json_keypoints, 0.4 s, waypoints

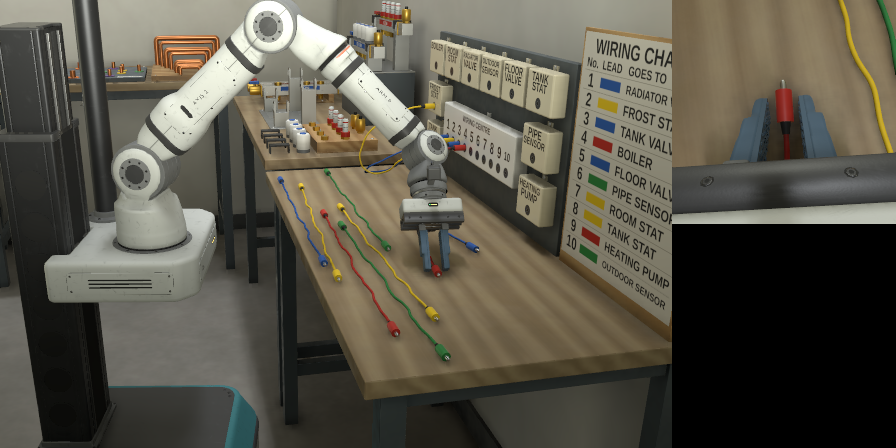R 629 -250 17, 4 -63 -77, -100 -7 0, 23. Base. Camera 417 -1463 526, 2 94 -33, 100 -2 0
{"arm": {"points": [623.7, -173.7, 109.8, 649.9, -248.5, 17.2, 607.2, -251.3, 17.3]}, "base": [0.0, 0.0, 0.000]}

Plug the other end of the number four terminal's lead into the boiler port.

{"arm": {"points": [624.1, -173.8, 109.7, 639.1, -249.3, 17.1, 619.2, -250.7, 17.1]}, "base": [0.2, 0.0, 0.000]}
